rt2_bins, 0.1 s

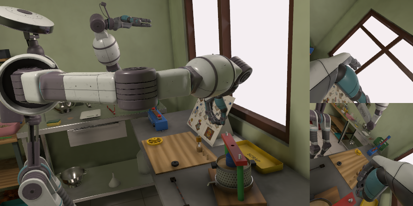R 723 -388 251, 9 0 -100, -18 98 -2, 24, tips 21 32 153, 34 72 155, 9 80 155. L 611 95 720, 71 -68 -17, -69 -72 3, 119, tips 21 14 152, 30 -130 154, 6 -130 154. Base. Camera 109 -1245 631, 35 90 -26, 92 -38 -11

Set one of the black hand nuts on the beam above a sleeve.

0 132 122 132 129 131 131 236 128 128 128 128 128 128 128 128 128 128 128 128 128 128 128 0 128 128 128 128 128 128 128 128 128 128 128 128
